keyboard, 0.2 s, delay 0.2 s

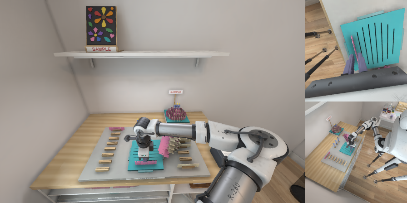R -41 531 329, 0 100 1, -3 -1 100, 12. Base. Camera 621, 0 49 87, 100 0 0

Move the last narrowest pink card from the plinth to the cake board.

> s1
